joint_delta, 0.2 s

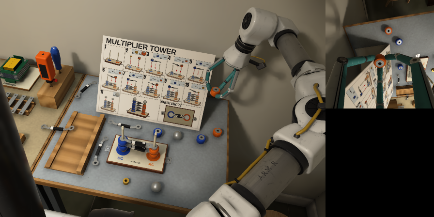R joints 120 43 -120 60 -59 84 49, 685 -288 183, 2 19 -98, -78 61 10, 28, tips 0 -19 199, 18 11 199, -18 11 199. Torso joints 269. Base. Camera -75 -163 870, 67 5 -74, 17 -98 9

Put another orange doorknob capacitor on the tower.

R531525501641499498459486t500510497i488492496m512492496 B500500500
